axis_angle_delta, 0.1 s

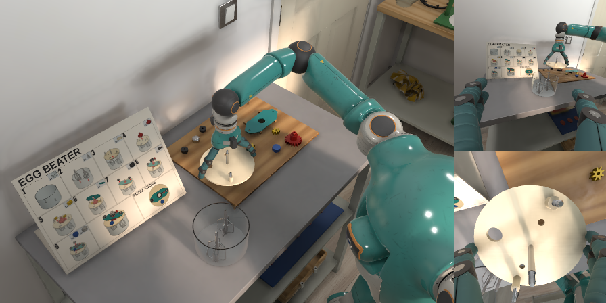R 452 -332 137, -1 1 -100, -91 -42 1, 126, tips 0 -86 138, 12 86 139, -12 87 139. L 453 196 197, 36 -93 -7, -93 -37 0, 126, tips 0 75 145, 12 -74 147, -12 -74 147. Base. Camera 573 609 1170, -9 -69 -72, -99 13 0

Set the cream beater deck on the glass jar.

right position: 0.4 2.9 1.2; rotation: 0.01 0.04 -1.00 12.0; thumb: 0.0 2.1 0.9; index: 0.0 -1.7 0.7; middle: 0.0 -1.6 0.7
left position: 0.0 0.0 0.0
base: 0.0 0.0 0.0
